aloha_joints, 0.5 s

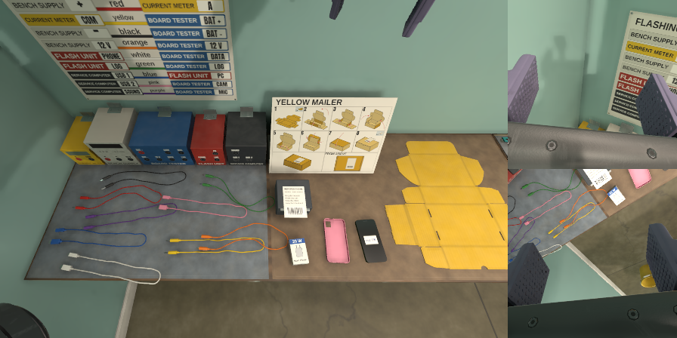R joints 126 -8 -125 38 -39 98 -142, 613 25 643, 0 0 -100, 0 -100 0, 94. L joints -52 36 70 137 -11 -44 -116, 225 668 528, 62 75 21, 78 -63 -6, 94. Torso joints 492. Base. Camera 219 28 823, 43 21 -88, 43 -90 0
[-0.909, 0.630, 1.224, 2.390, -0.185, -0.768, -2.029, 1.00, 2.191, -0.142, -2.177, 0.658, -0.678, 1.702, -2.480, 1.00, 0.492, 0.000, 0.000, 0.000]

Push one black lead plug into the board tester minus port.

[-0.963, 0.588, 1.216, 2.379, 0.124, -0.942, -2.152, 1.00, 2.191, -0.142, -2.177, 0.656, -0.678, 1.703, -2.481, 1.00, 0.492, 0.000, 0.000, 0.000]
